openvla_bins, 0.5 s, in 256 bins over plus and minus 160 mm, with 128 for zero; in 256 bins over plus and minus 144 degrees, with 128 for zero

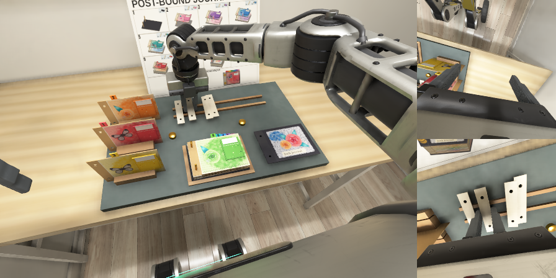R -59 -104 604, 0 58 81, 98 -17 12, 21. L -324 76 255, 0 58 81, -96 21 -15, 110. Base. Head -15 54. Camera 1251, 0 -58 -81

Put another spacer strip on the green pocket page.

135 162 52 128 128 128 0 128 128 128 128 128 128 255 128 128 128 128 128
